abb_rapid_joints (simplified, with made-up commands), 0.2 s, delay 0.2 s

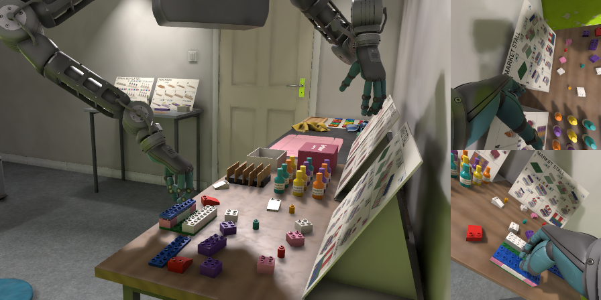R joints 11 60 -79 112 -9 -26 51, 251 -167 62, 0 0 -100, 69 72 1, 3, tips 15 38 124, 24 56 125, 6 55 125, -10 40 66. L joints -19 53 2 139 46 -96 36, 302 305 307, -46 0 -89, -89 0 46, 96, tips 15 12 123, 21 -106 124, 4 -106 125, -13 -107 122. Torso joints 564. Base. Camera 1121 -364 390, -91 34 -22, 34 94 2
T_ROB_R: MoveAbsJ [11.2,59.5,-79.2,112.5,-9.3,-26.1,50.5], v10, fine, tool0;
T_ROB_R: g_MoveTo 2.8;
T_ROB_R: Set_thumb [15.3,37.8,123.7];
T_ROB_R: Set_index [23.6,55.8,125.3];
T_ROB_R: Set_middle [6.4,55.5,125.1];
T_ROB_R: Set_ring [-10.0,40.1,65.8];
T_ROB_L: MoveAbsJ [-18.5,52.6,2.4,138.6,46.4,-96.3,35.6], v10, fine, tool0;
T_ROB_L: g_MoveTo 96.0;
T_ROB_L: Set_thumb [15.1,12.0,123.1];
T_ROB_L: Set_index [21.1,-105.7,124.2];
T_ROB_L: Set_middle [4.0,-106.2,125.3];
T_ROB_L: Set_ring [-12.6,-106.9,121.5];
Set_torso [564.1];
Set_base [0.0,0.0,0.0];

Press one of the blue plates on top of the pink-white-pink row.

T_ROB_R: MoveAbsJ [9.4,58.0,-78.0,109.7,-11.8,-24.4,51.6], v60, fine, tool0;
T_ROB_R: g_MoveTo 4.6;
T_ROB_R: Set_thumb [15.3,37.3,124.3];
T_ROB_R: Set_index [23.5,56.9,125.8];
T_ROB_R: Set_middle [6.3,56.9,125.7];
T_ROB_R: Set_ring [-10.0,40.1,65.9];
T_ROB_L: MoveAbsJ [-18.6,52.6,2.4,138.6,46.4,-96.3,35.6], v10, fine, tool0;
Set_base [-0.1,0.0,0.0];
